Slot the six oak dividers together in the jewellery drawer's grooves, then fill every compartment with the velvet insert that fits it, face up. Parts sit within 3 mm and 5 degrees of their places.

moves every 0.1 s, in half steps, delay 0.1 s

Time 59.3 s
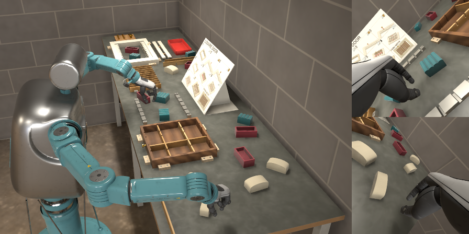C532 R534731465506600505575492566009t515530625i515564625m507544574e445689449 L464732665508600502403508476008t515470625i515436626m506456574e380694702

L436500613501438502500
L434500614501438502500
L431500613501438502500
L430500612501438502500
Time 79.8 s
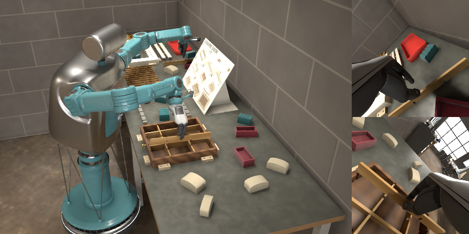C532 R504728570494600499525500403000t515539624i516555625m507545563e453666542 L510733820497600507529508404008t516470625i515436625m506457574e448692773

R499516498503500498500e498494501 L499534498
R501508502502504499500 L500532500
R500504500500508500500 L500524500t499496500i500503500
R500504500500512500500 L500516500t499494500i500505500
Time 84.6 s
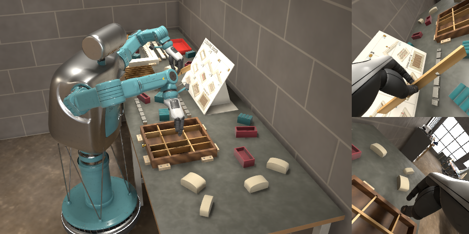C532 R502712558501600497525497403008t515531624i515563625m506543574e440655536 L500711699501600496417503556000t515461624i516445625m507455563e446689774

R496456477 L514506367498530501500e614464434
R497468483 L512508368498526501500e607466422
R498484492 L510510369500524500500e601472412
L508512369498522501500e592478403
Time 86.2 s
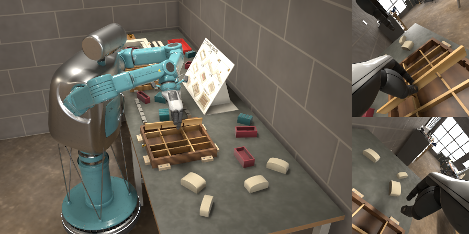C532 R500701552501600497525497403008t515531624i515563625m506543574e435652535 L497726597495600498466500594000t515461624i516445625m507455563e498682694

hold
hold
hold
hold
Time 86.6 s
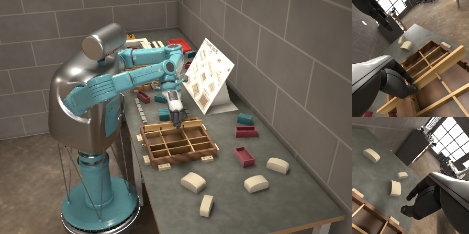C532 R500701553501600497525497403008t515531624i515563625m506543574e435652535 L497727596495600498466500594000t515461624i516445625m507455563e498682693

L501510502502500499500
L501522502505498497500
L501522502505498497500
L500516500503500498500
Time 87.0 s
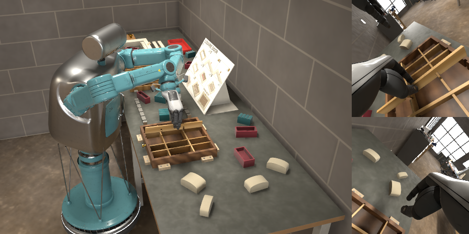C532 R500701553501600497525497403008t515531624i515563625m506543574e435652535 L497730596496600500465499594000t515461624i516445625m507455563e498683692

L500508500502506499500
L499504498500510500500e500498500
L502502499498510501500
L502500499498510501500
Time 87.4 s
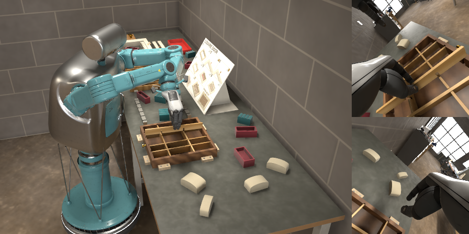C532 R500701552501600497525497403008t515531624i515563625m506543574e435652535 L497732596497600501469498595000t515461624i516445625m507455563e498683692

L500500500499512503500
L501502502500510504500
L505504501501500502500
L505506501501488497500
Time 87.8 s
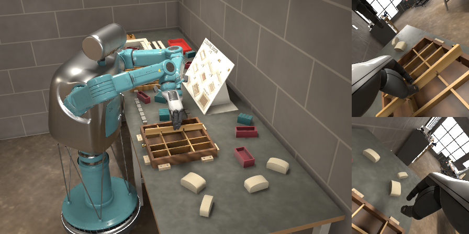C532 R500701552501600497525497403008t515531624i515563625m506543574e435652535 L498732596495600501476498597000t516461624i516445625m507455563e498685692

L502508499500488493500
L502508499502492492500
L503506498501494495500
L502504496501494497500
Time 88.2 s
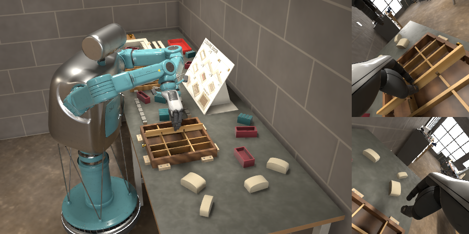C532 R500701552501600497525497403008t515531624i515563625m506543574e435652535 L498733596499600502469498595000t516461624i516445625m507455563e498684691

L504504495501494497500
L504502495499496498500
L503504501494500494500
L500508507489502493500
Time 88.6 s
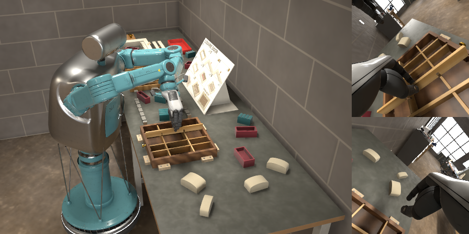C532 R500701553501600497525497403008t515531624i515563625m506543574e435652535 L498734596500600501466499594000t516462625i517446625m507455563e497684690

L500506507
L500502504496502498500
hold
hold
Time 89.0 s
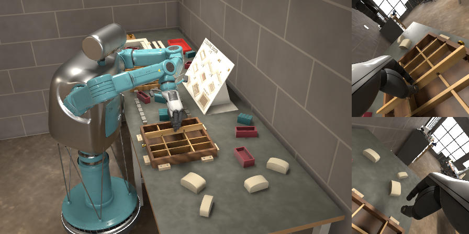C532 R500701552501600497525497403008t515531624i515563625m506543574e435652534 L498735596504600496468505594000t516461625i517445625m507455563e498685694

L499508498
L499516498498498501500
L502522499
L505522501
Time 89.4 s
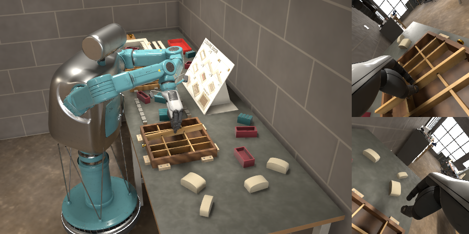C532 R500701552501600497525497403008t515531624i515563625m506543574e435652535 L498737596503600496467505594000t516461624i517445625m507455563e498686694

L503526501
L500528500t500492497i501507498e500508500
L500518500t500497499i500502499
L500506500t500501500i500499500
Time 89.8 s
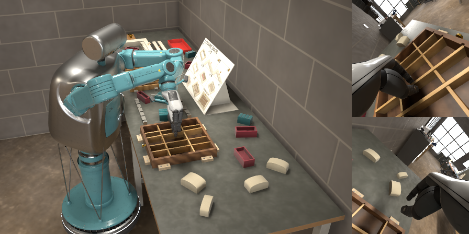C532 R500701552501600497525497403008t515531624i515563625m506543574e435652535 L498742596503600496467505594000t516462624i516445625m507455563e498689694

Lt500501500
Lt500502500i500499500
Lt500502500i500498500
Lt500506500i499494500m500500502
Li499494500m500499504
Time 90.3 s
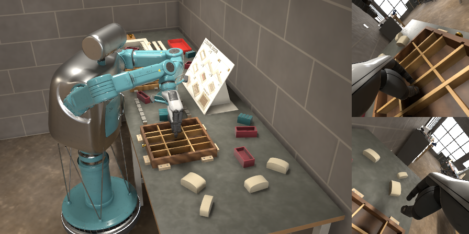C532 R500701552501600497525497403008t515531624i515563625m506543574e435652535 L498742596503600496467505594000t516464625i516443625m507455563e498689694

Lm500500505
Lm500502507
Lm500501506
Lm500501504
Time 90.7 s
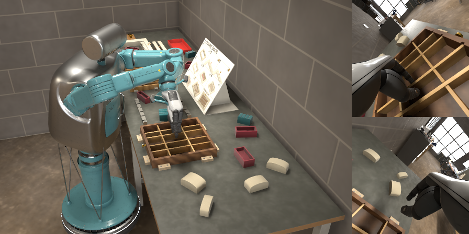C532 R500701553501600497525497403008t515531624i515563625m506543574e435652535 L498742596503600495467505594008t516469625i516437625m507456569e498689694

Lm499500502
Lm499500502
hold
Lm500500501
R500502504500498500500t500497500i500502500 L500496500
R504508523500488500500t501491500i500508500 L500472500
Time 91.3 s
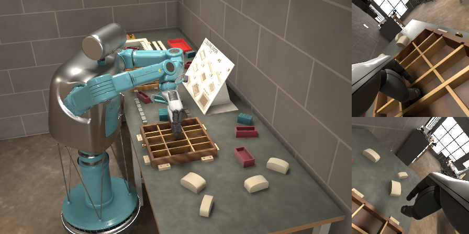C532 R500701552501600497525497403008t515531624i515563625m506543574e435652535 L498742596503600495467505594007t516469625i516437625m506457574e498689694

R508516546500478500500t501486500i500513500 L500448504
R512524574500466500500t500484500i500517500 L505452525
R517530594501456502500i500512500 L513470550
R518534607501450502500e532500532 L521486580e499490583
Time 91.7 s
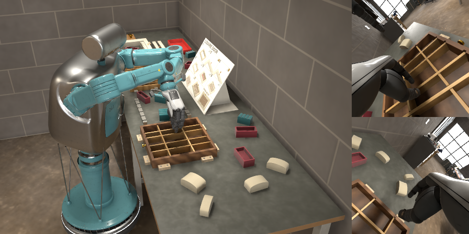C532 R502704561502600497539497408027t515518625i515576625m506543574e438652537 L498734598504600495467505594007t516469625i516437625m506457574e498685696

R518536612503448501500e534502536 L524496602e494496602
R519536614503446501500e538508538 L525500615e485504615
R519536614503446501500e541512539 L528500620e475508621
R519536614502446499500e540514542 L529500622e464508618
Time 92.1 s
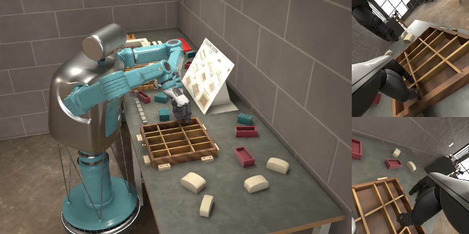C532 R506712585501600498570498429036t515512625i515582625m506543574e446653544 L503732618504600495467506594007t516469625i516437625m506457574e497684716

R519536614502446499500e540518546 L529500622e454508612
R520538611501446502500e541522548 L528498620e447508604
R520538611501448502500e540526549 L529496619e440510597
R518536612503448501500e539530551 L526494614e439510583
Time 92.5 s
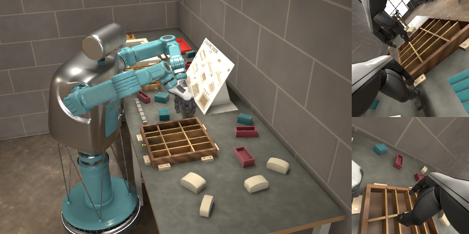C532 R510720609501600499592499462036t515512625i515582625m506543574e455656554 L509732644504600495467506594007t516469625i516437625m506457574e488686741

R520536611503448501500e535532553 L523496604e442508568
R519534605501450502500e533534553 L519496581
R518530596500454500500e527534551 L514498557
R515524574502464499500e521530541 L507498528
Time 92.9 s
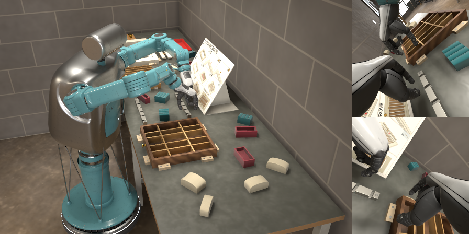C532 R514727632500600499600500499036t515512625i515582625m506543574e463663566 L514731666504600495467506594007t516469625i516437625m506457574e476688756

R511516551502474499500e512520525
R506508527e506510515 L500500500
hold
R502500499500500500500 L502500499
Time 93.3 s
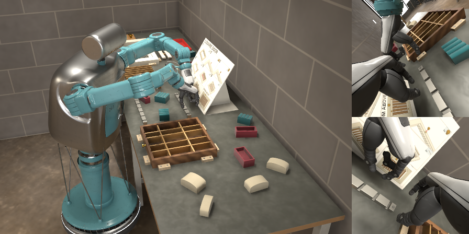C532 R516731644500600500598500519036t515512625i515582625m506543574e466668573 L515731669503600495467505594007t516469625i516437625m506457574e473688758

hold
hold
B500500501
B498504506
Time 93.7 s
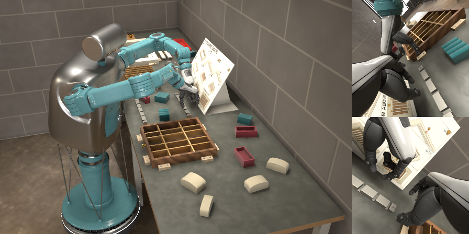C532 R517731644500600500598500519036t515512625i515582625m506543574e466668573 L515731669503600495467505594007t516469625i516437625m506457574e474688758

B494510515
B488519525
B484526536
R498500504 B480533545
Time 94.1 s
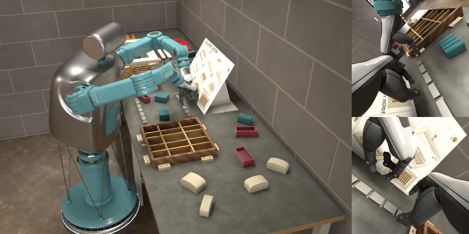C532 R515731654500600500597500523036t515512625i515582625m506543574e468668581 L513731679503600496463505593007t516469625i516437625m506457574e467688766

B476539554
B472544561
B469548567
B466551572
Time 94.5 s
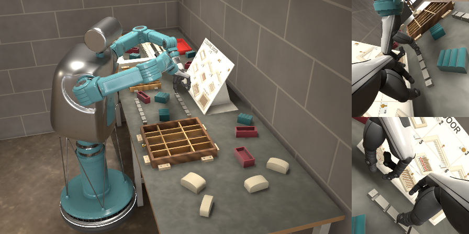C532 R506731694500600500592500538036t515512625i515582625m506543574e471668614 L500731718504600496449505586007t516469625i516437625m506457574e441688797

B464553576
B463555578
B463555578
B464554577
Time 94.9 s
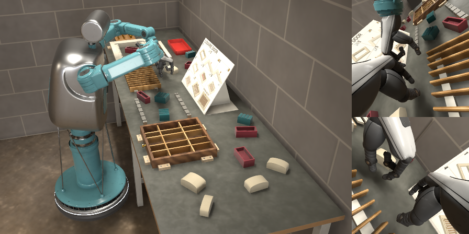C532 R481731747500600499581500558036t515512625i515582625m506543574e465668661 L470731769505600497430505572007t516469625i516437625m506457574e395688832

B465553575
B467550571
B470546566
B473542560
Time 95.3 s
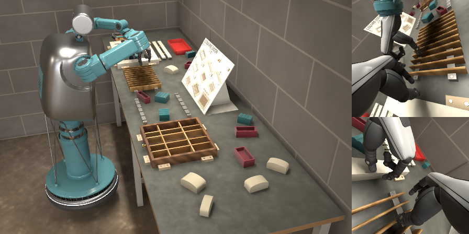C532 R445731793500600499566500575036t515512625i515582625m506543574e450668705 L429731812506600498416506554007t516469625i516437625m506457574e342688856

B477537552
B481531543
B485524533
B490517523
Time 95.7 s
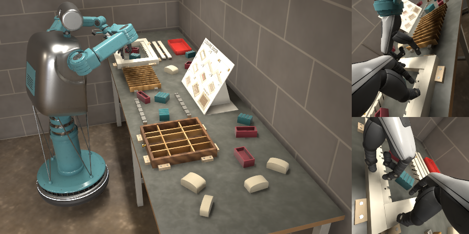C532 R414731820500600499553500585036t515512625i515582625m506543574e433668734 L395731836506600499408506539007t516469625i516437625m506457574e302688865

B495509513
hold
hold
hold
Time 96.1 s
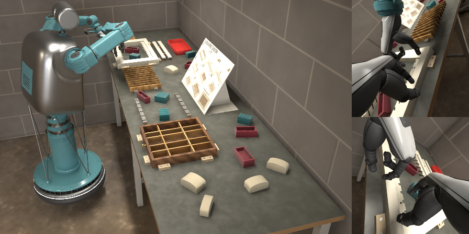C532 R404731826500600500549500587036t515512625i515582625m506543574e427668741 L385731841506600500406506535007t516469625i516437625m506457574e290688866

hold
hold
hold
R527502523 L488500516
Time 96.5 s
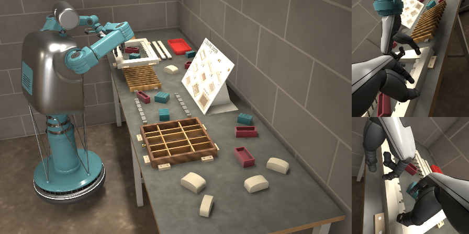C532 R405731826500600500549500587036t515512625i515582625m506543574e427668741 L385731841506600500407505535007t516469625i516437625m506457574e291688866

R556504549500498500500 L473500534
R578506571500496500500 L463500551
R587504579502496499500e486558536 L460500555
R577502569e482566538 L465500548
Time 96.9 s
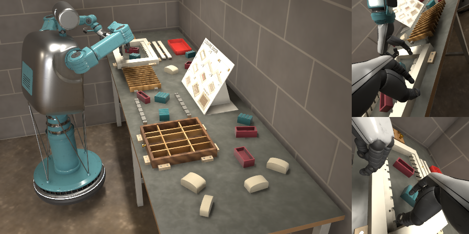C532 R415732835500600499548501588036t515512625i515582625m506543574e427673744 L380731847506600500407506535007t516469625i516437625m506457574e285689865

R559504551502498499500e480558530 L472502535
R534504527e486534520 L485500518
hold
L500500500
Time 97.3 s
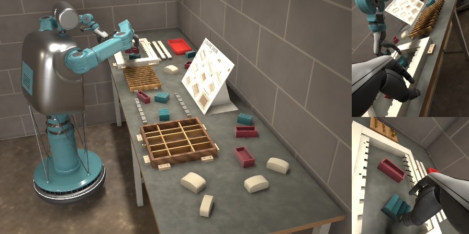C532 R428733846500600500546500589036t515512625i515582625m506543574e423684751 L375731855506600500407506535007t516469625i516437625m506457574e279690864

hold
hold
hold
R499512498499500503500
